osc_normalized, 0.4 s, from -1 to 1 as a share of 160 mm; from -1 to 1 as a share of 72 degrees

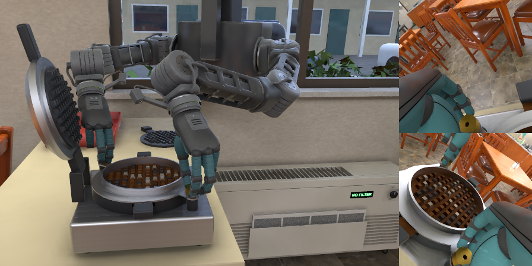R 695 15 967, 0 -1 -100, 67 74 0, 22, tips 16 28 125, 24 65 125, 6 65 125, -10 42 56. L 740 271 968, 0 0 -100, -53 -85 0, 21, tips 14 -28 124, 24 -64 125, 6 -64 125, -10 -42 56. Base. Camera 1285 556 1261, -85 -43 -29, -45 89 2

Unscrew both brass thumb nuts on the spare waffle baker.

[-0.001, 0.004, 0.001, 0.004, -0.002, 0.069, 0.85, 0.000, 0.000, 0.000, 0.000, 0.000, 0.000, 0.000, 0.000, 0.000, 0.000, 0.011, -0.003, -0.003, -0.004, 0.001, 0.001, -0.001, 0.067, 0.87, 0.000, 0.000, 0.000, 0.000, 0.000, 0.000, 0.000, 0.000, 0.000, 0.000, 0.000, 0.000, 0.000, 0.000, 0.000]
